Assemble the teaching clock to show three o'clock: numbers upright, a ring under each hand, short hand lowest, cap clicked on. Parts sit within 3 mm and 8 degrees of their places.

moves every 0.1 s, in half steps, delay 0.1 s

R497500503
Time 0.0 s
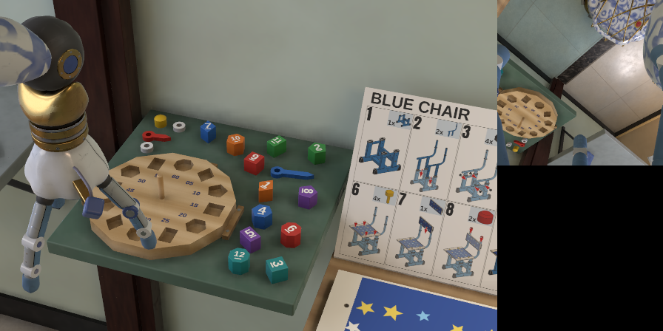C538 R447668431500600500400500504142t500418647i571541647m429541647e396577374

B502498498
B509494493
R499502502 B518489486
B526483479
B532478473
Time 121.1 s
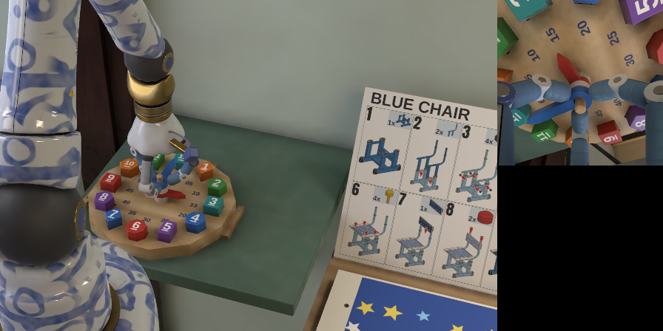C538 R461722522500600500402500478022t500481633i516509633m483509633e441591482

R500500500t500496500i503502500m497502500
hold
hold
R500486500
R500468502
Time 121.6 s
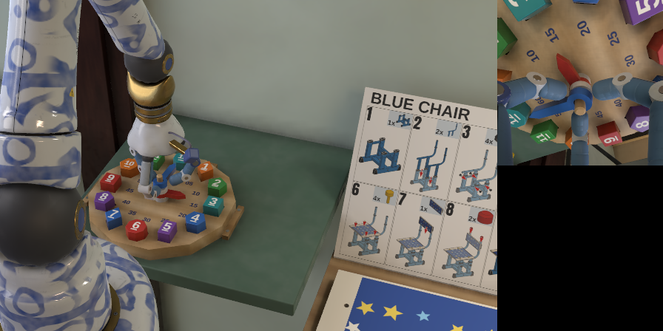C538 R461723522500600500402500478029t500477633i519511633m480511633e441591482

R499446513
R497432530
R494438557502502500500
R492458584e483512523
R491480603502502500500
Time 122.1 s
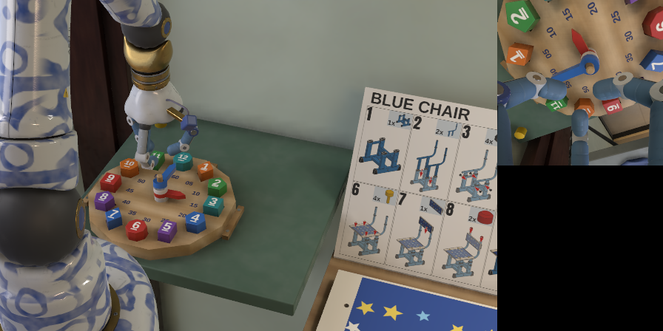C538 R460709528500600501402501479030t500477633i520511633m480511633e439587476

R491494612504502499500
R491500613506502499500
R490502616506502499500
R489512614504502499500
R489526612504502499500
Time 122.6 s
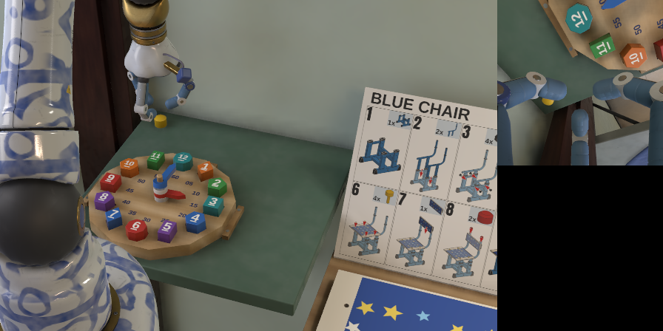C538 R458706558502600503402502481030t500477633i520511633m480511633e436599491

R491550603506504500500e498588566
R493568588
R496572559
R500570533504500499500
R498552515
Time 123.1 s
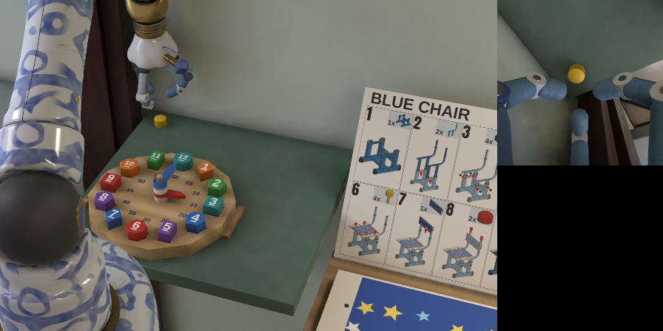C538 R456719583502600505402503483029t500477633i520511633m481510633e437622508

R495534505m499502500
R494518500502500500500
Rm498504500
hold
Rm498505500
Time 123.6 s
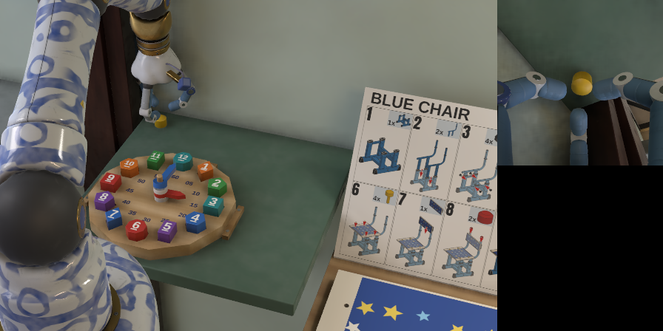C538 R456727585501600507401503484029t500477633i520511633m481509632e438627510

R494504501t500499500i502501500m496506501
R494510501499496496500
R493520504m495506501
R491526504t500499500
R490526502497498495500m496506501
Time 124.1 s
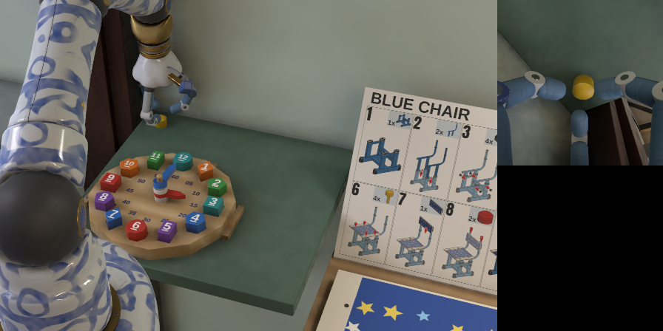C538 R457729585501600508401503483032t500476633i521512633m479511632e438628511

R490524500
R490520500t500504500i497499500m501502501
R490514500497496497500t500506500i495498500m504499500
R490512500t500505500m505499500
Rt500504500i495497500m505499500
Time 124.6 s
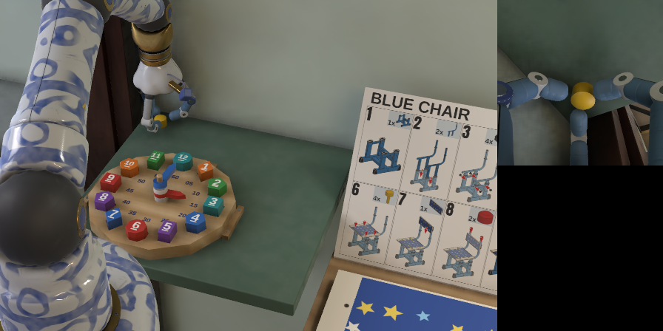C538 R457733585501600507401503483026t500479633i519511633m481509632e438630512

Rt500503500i495497499m505499500
R494504500t500503500i500500499m500502500
Rt500499500i498499499m502502500
Rt500504496i491495494m509498495
Rt500509493i483491489m516494490
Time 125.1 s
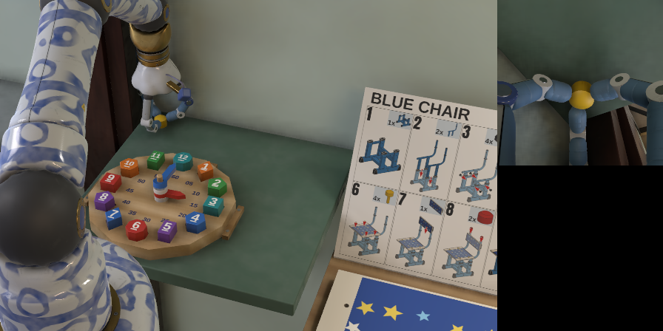C538 R456733585502600507402503482021t500482633i517509633m484506632e438631512

R496502499t500514490i479489484m520492485
R498492499t500513492m519493486
R497478495
R499452480
R501432463t500512493
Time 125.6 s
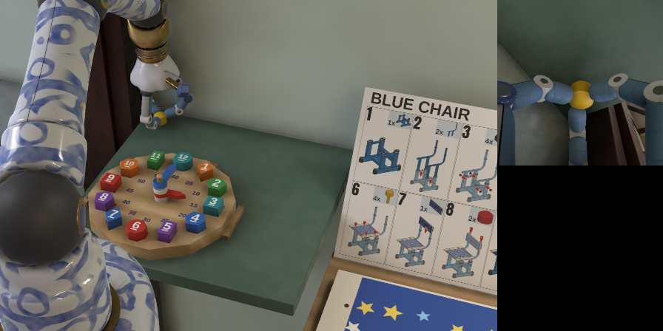C538 R456730584503600506402504482018t500483631i516509633m485505632e437629511

R507424436500500500500t500511493e486408452
R510428415500502500500e487400439
R509442403
R510462399
R510482399498502500500
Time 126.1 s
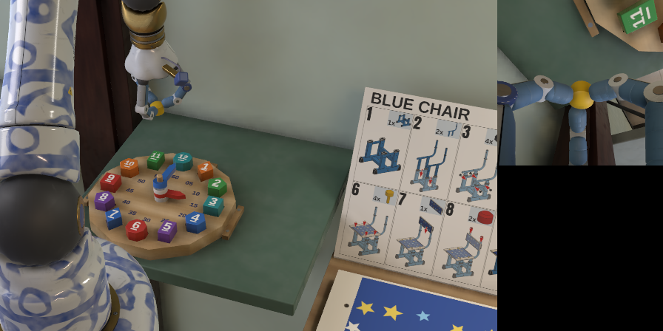C538 R457713564503600508402504483018t500484631i516509633m485506632e435606498

R510494399
R510500401
R510500401499502502500
R508500401
R509500405
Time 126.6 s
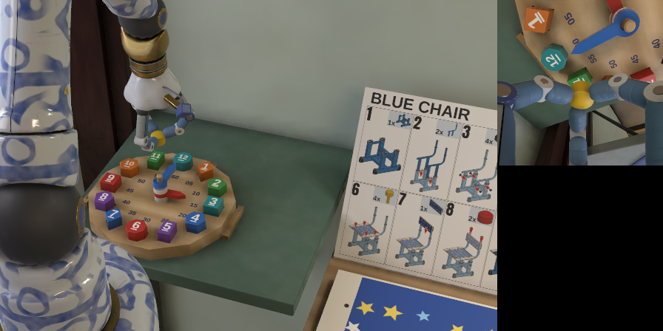C538 R460711537502600508401503485018t500484631i516509633m485506632e437591481

R507502422e499476461
R505502445
R503506470t500509494i481490485m518494487
R503510489t500507496i484492489m514496491
hold
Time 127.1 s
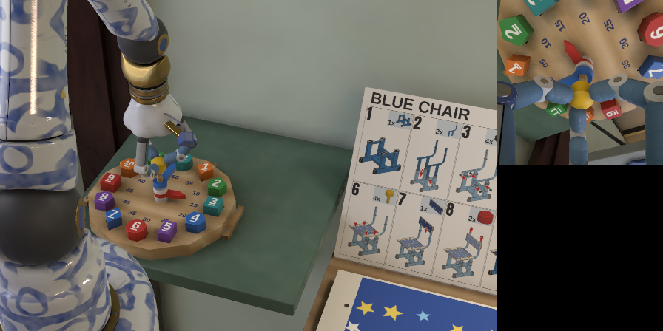C538 R461712522502600508401503484018t500484631i516509633m485506632e438585472

R500502500
hold
hold
R500504500499502504500
R498506500500502508500
R499508502
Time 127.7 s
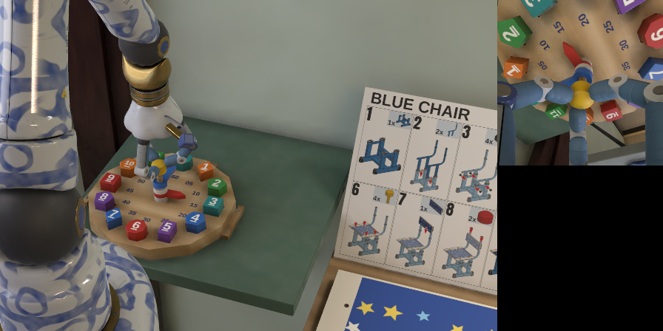C538 R461713522501600507401502485018t500484631i516509633m485506632e439585473

R500510500500500502500
R500510500
R500510500
R500512500
R500514500
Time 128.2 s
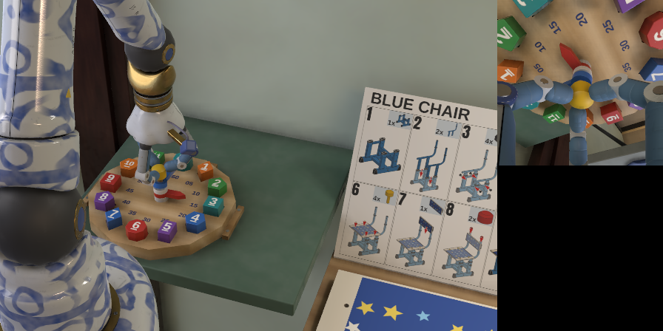C538 R461716522498600507401499485018t500484631i516509633m485506632e441587475

R500516500
R500518500
R500520500i483492488m516496490
R500524500t500508496i482491487m518495489
R500526500t500511494i481490487m518492489
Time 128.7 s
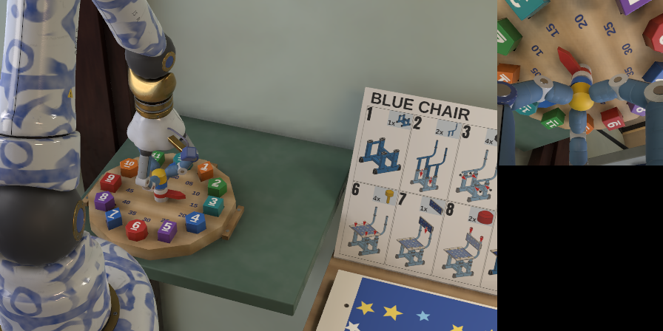C538 R461718522498600507401499486018t500483631i516509632m485506631e442588477

R498526500t500512494i480489487m519492488
hold
R498522500i481489488
R498516500
R500508500
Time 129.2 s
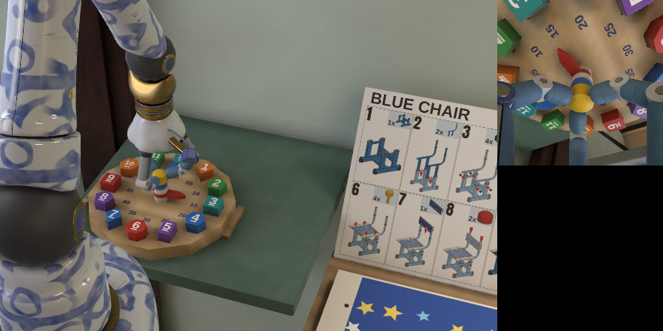C538 R461719522498600507401499485019t500483630i516509630m484506630e442588478

R500504500
R498500500
R498500500
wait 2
R498498500t500508495i484491490m515495490
R498496500t500505497i488493493m512497493
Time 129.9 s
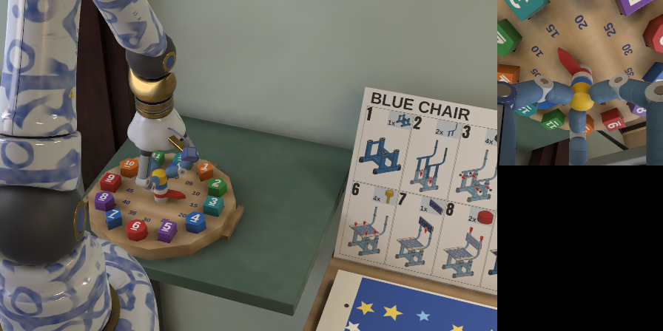C538 R461718522498600507401499486018t500484631i516509632m485506632e442588477

R498494500t500503498i490495495m509498495
R498492500t500502499i492496496m507500497
Rt500501499i493497496m506500497
R500496500t500501499i494498496m504501498
Rt500500499i495498497m503501499
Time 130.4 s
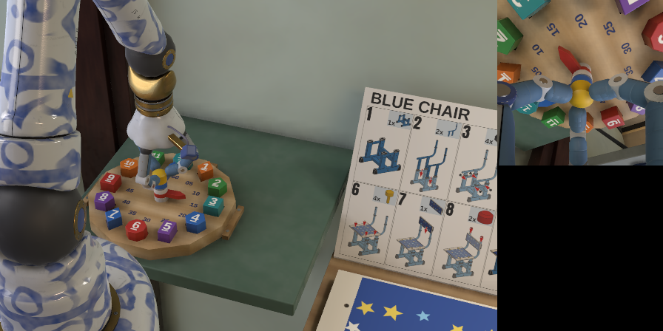C538 R461718522498600507401499485019t500482632i517509633m485506632e442588476

Rt500500499m503502499
Rt500500501i496499498m502501500
Rt500500501i499500499m501500500
Ri501500500m499499500
Rt500499500i501501500m498500500
Rt500498500i502501500m497500500
Rt500497500i502501500m497501500
Rt500494500i504503500m494504500
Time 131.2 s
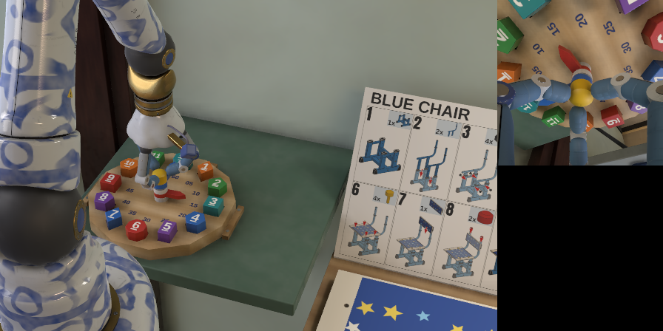C538 R461717522498600507401499485023t500481632i519510634m484507632e442587476

Rt500494500i504503499m494505500
hold
Rm498503500
Rm499502501
hold
R501498498
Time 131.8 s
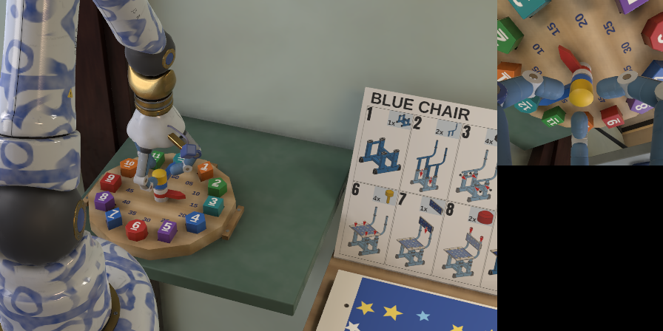C538 R461717522498600507401499485036t500474632i523513633m478512632e442587476

R506484492
R514464482498500500500t500497501i502501500m498502500
R528442464496500499500t500493502i507504502m493504502
R541426449493500498500t500490507i511507509m488507509
R547418441491500498500t500484513i512507512m488507512
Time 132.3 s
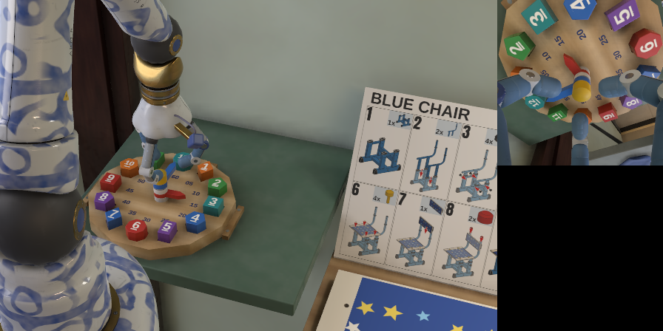C538 R465708516498600505401499485044t500470634i526515634m474515634e442584469

R544422444491500498500t500482512i511507510m488507510
R533440457493500498500i510506506m490506506
R520462474t500492503i507504503
R512482489
R505494497498500499500t500500499
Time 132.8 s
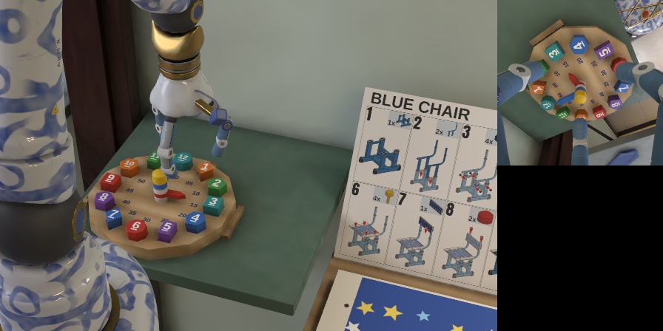C538 R474692505500600501401500486082t500450648i542524646m458524646e441577451

Rt500500499
hold
hold
hold
hold
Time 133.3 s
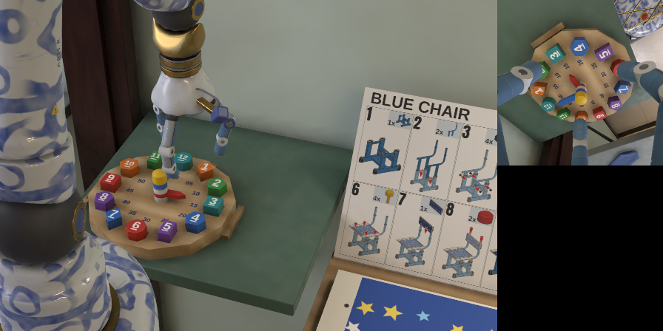C538 R474692505500600500401500486083t500450647i543525647m457525646e441577451

hold
hold
hold
hold
hold
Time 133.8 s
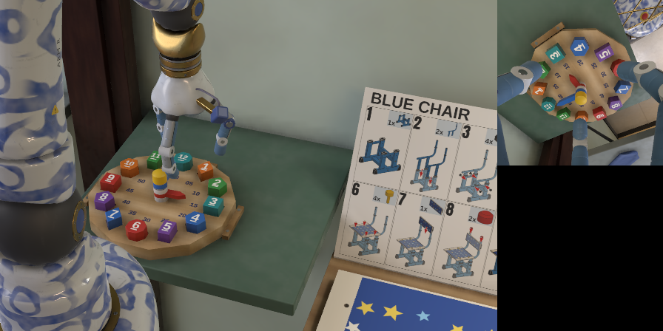C538 R474692505500600500401500486083t500450647i543525647m457525646e441577451

done
